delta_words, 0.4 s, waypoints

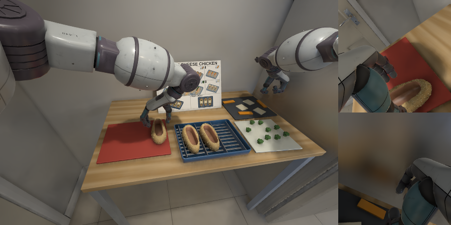R 627 404 707, 1 100 0, 100 -1 4, 21, tips 24 30 133, 25 87 135, 8 54 93. L -54 420 471, -1 100 -1, 99 1 15, 71, tips 22 -12 154, 30 -103 155, 6 -103 155. Base. Camera 1370, 0 61 79, 100 0 0

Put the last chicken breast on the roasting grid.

R right 0 open 1t500500500i500500499m500500500 L right 1 down 35 away 2 cw 1 open 1t500501500i500500500m500500500 B500500500
